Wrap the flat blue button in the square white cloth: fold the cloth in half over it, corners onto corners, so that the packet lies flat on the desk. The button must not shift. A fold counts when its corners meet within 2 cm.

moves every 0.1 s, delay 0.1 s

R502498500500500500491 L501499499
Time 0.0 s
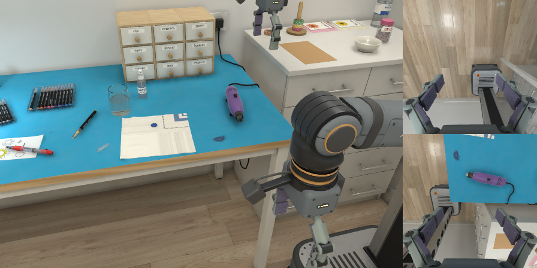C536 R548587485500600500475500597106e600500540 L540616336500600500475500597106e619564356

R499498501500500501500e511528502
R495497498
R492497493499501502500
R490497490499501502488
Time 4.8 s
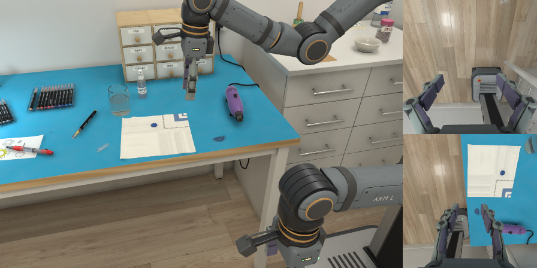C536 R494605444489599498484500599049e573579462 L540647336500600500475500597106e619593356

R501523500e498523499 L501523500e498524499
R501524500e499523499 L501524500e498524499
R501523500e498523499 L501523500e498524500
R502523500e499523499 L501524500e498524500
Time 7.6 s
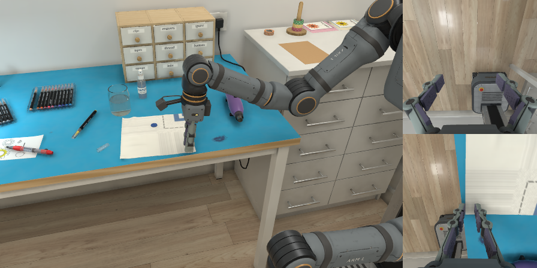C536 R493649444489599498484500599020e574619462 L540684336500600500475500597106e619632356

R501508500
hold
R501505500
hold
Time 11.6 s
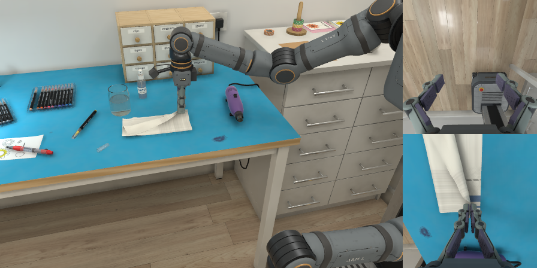C536 R486645489497600499484501599002e567607490 L540684336500600500475500597106e619632356

hold
hold
R501498499
hold
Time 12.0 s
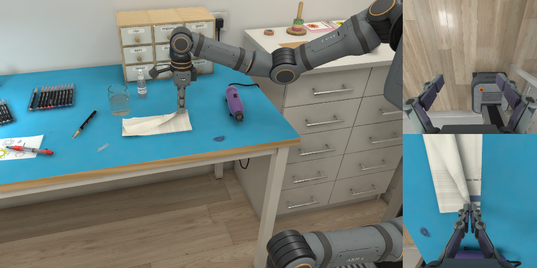C536 R486645489497600499484501599002e567607490 L540684336500600500475500597106e619632356

hold
hold
R503502501
R504506503501500499500
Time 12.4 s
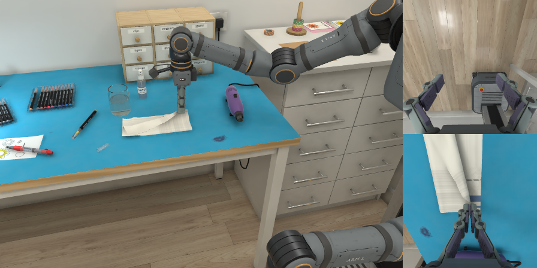C536 R486645489497600499484501599002e567607489 L540684336500600500475500597106e619632356

R504508504
R503508503
R502506501
R502503500500500500517
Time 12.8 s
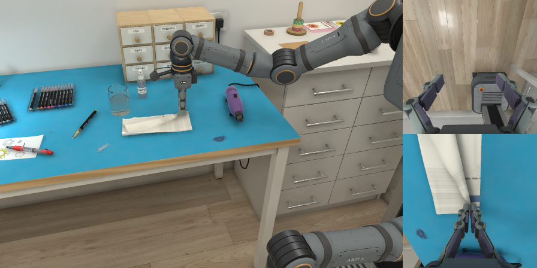C536 R487648490499600500484500599002e567608490 L540684336500600500475500597106e619632356

hold
hold
hold
R501499500
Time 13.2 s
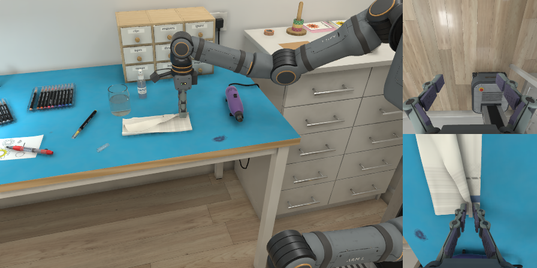C536 R487649490499600500484500599019e568608490 L540684336500600500475500597106e619632356

hold
R501497500
R501491500
R500483499500501501507
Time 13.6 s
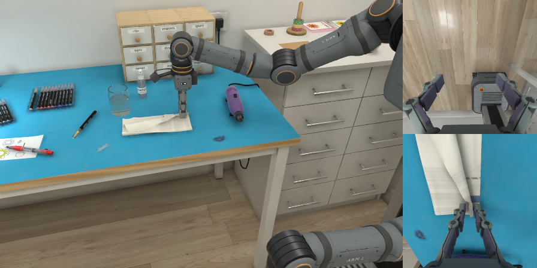C536 R487649490499600500484500599019e568608490 L540684336500600500475500597106e619632356

R494477494500502503500
R485474487500503506516
R473475478500505511500
R464477472500507514508
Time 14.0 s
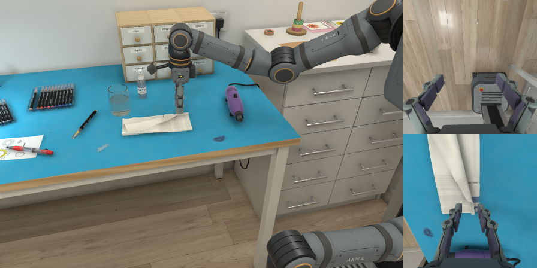C536 R483641488494600500487500599035e566606489 L540684336500600500475500597106e619632356

R459482469500509517500
R457487467500509518510
R457493466499509518500
R456496466499509518500
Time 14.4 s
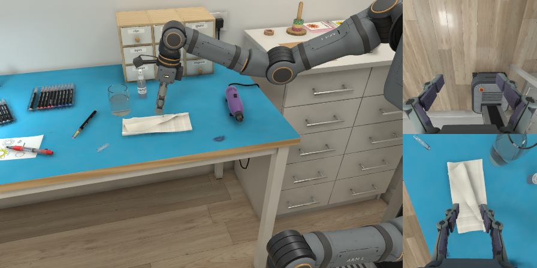C536 R468635477474597501498498600050e562603480 L540684336500600500475500597106e619632356

R457500467500509518500
R460504469500508517500
R468507475500506514500
R478507482500504511500
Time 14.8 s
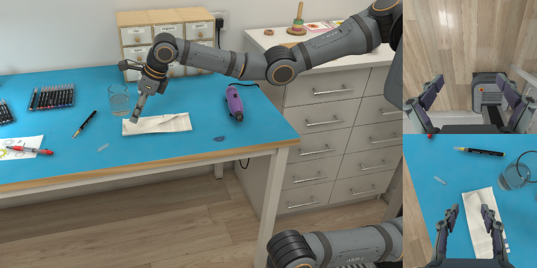C536 R452636465456590505509499600050e558599470 L540684336500600500475500597106e619632356

R489505490500503507500
hold
hold
R501499500
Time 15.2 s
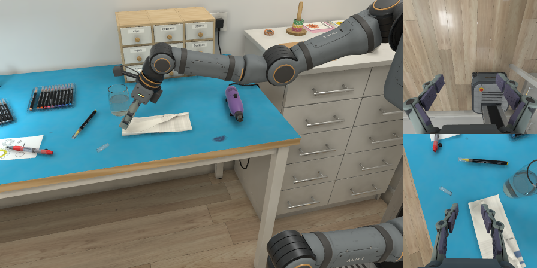C536 R447638462449586507513500599050e557597466 L540684336500600500475500597106e619632356

hold
hold
R502502502497500500473
R502507504494501500500
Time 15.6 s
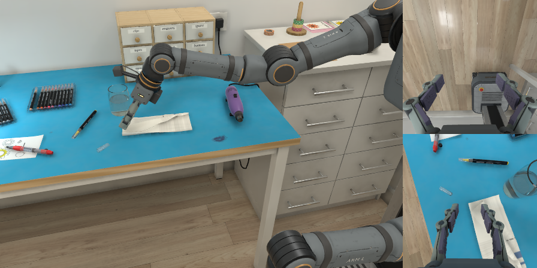C536 R447638462449586506513500599050e557597466 L540684336500600500475500597106e619632356

R501510508490503499500
R501511510488504499500
R501513510488504499500
R501514508490503499500
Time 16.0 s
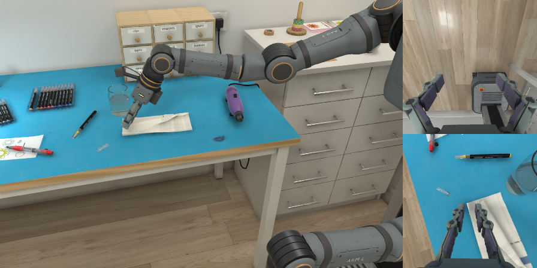C536 R447642465450587498516512598023e557596470 L540684336500600500475500597106e619632356

R502514505
R502510502497500500500
hold
R502501500
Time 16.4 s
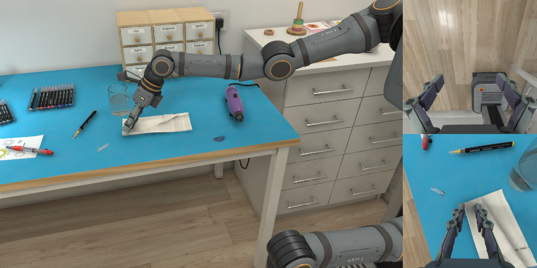C536 R447648466451587492518519596023e557596472 L540684336500600500475500597106e619632356

hold
hold
hold
hold
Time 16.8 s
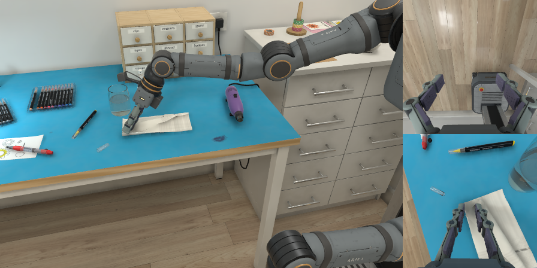C536 R447648466451587492518519596023e557596472 L540684336500600500475500597106e619632356

hold
R503498500
hold
hold
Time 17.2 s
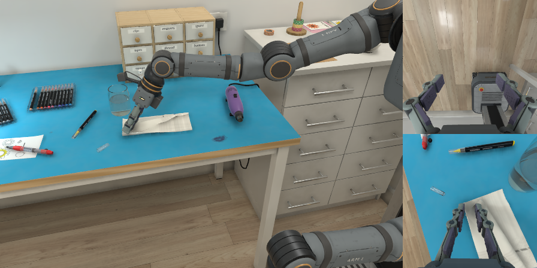C536 R447648466451587492518519596023e557596472 L540684336500600500475500597106e619632356

hold
R503500500
R504501500
R504501501
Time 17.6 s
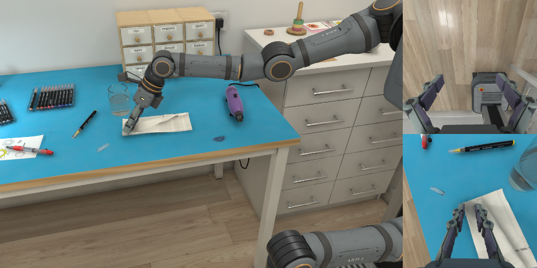C536 R447648466451587492518519596023e557596472 L540684336500600500475500597106e619632356

R503500502500500500493
R503500504
R503500504500500500486
R503500504
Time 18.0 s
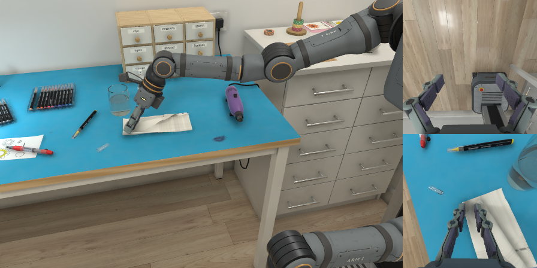C536 R448649467451587492518519596016e558597473 L540684336500600500475500597106e619632356

R502499503500500500495
R502499504
R502499504
hold
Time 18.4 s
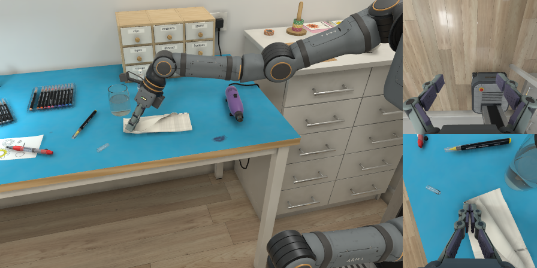C536 R448649469451587492518519596001e558598474 L540684336500600500475500597106e619632356

hold
hold
R502493500502498501500
R501488500504495502500
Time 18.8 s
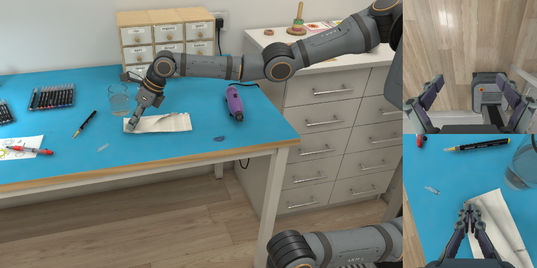C536 R448649469451587492518519596001e558598474 L540684336500600500475500597106e619632356

R500485500505494502500
R500487500504494502500
R501491500503496501500
hold
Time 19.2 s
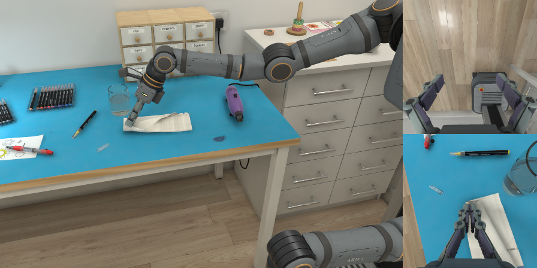C536 R448645469449586493511514598001e558598474 L540684336500600500475500597106e619632356

hold
hold
R501499500500500500518
hold
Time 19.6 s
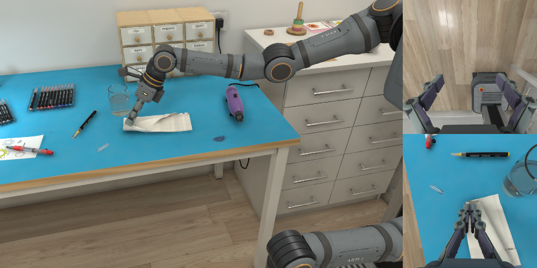C536 R448644469449586493510513599001e558598474 L540684336500600500475500597106e619632356

hold
hold
hold
hold
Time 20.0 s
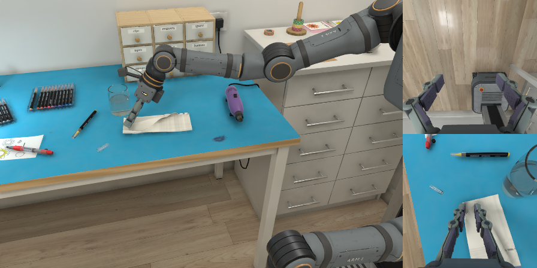C536 R447645469449586493510513599019e558598474 L540684336500600500475500597106e619632356

R502498500500500500520
hold
hold
hold
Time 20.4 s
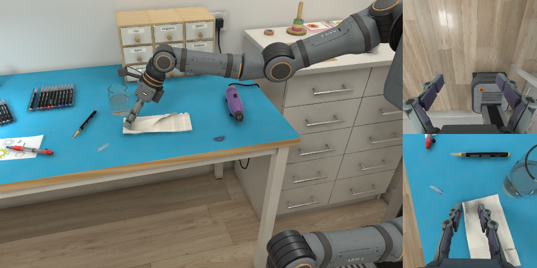C536 R447644470450586493510513599040e558598474 L540684336500600500475500597106e619632356

hold
hold
R504498500500497500496
R506497500501493500492
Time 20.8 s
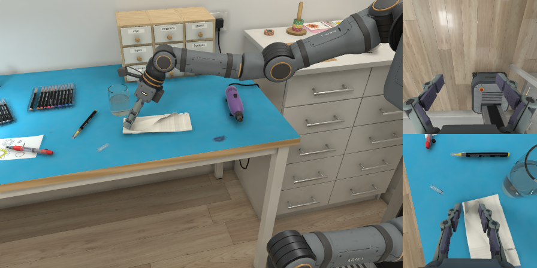C536 R447644470450586493509513599039e558598474 L540684336500600500475500597106e619632356

R508498502503487500500
R510498503504484499489
R511500503505481499500
R512500502505480499496
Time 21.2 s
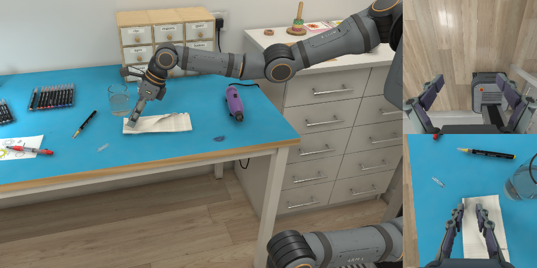C536 R450644470452587488494510599027e559599476 L540684336500600500475500597106e619632356

R512501503505480499500
R512502504504481499500
R512505503504481499500
R512507503504482499500
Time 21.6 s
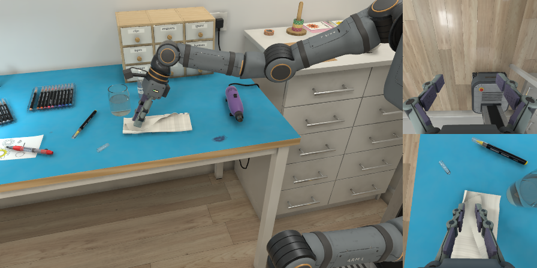C536 R454645471456588482469504595023e560600479 L540684336500600500475500597106e619632356

R510507502504485499500
R507507502503489499500
R505504500502493499500
hold
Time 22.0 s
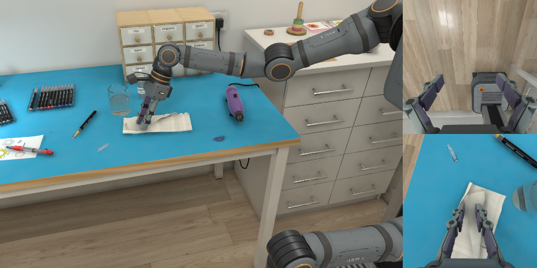C536 R456648472461590478452501588023e560601481 L540684336500600500475500597106e619632356

hold
hold
R501500500
R501503500500501500500
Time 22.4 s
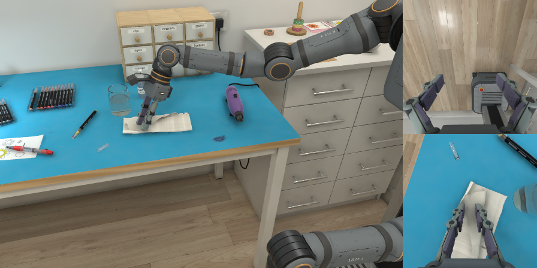C536 R457649472462590478451500587023e560600481 L540684336500600500475500597106e619632356

R501505500
R501505500
R502505500
R501504500
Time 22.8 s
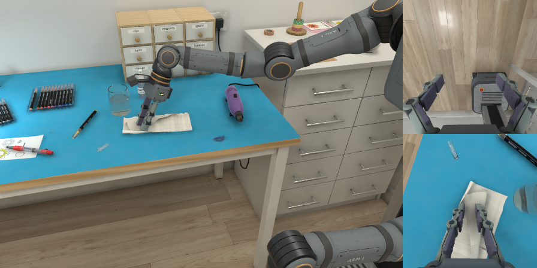C536 R456649472461590479452500588023e560600481 L540683336500600500475500597106e619632356

hold
hold
hold
hold
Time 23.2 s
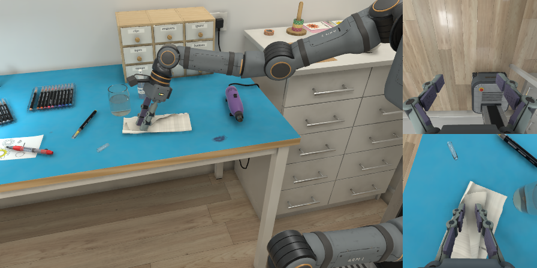C536 R456649472461590479452500588023e560600481 L540684336500600500475500597106e619632356

R502503500
R501503501500500500490
R500502503500500500490
R500502504500500500490
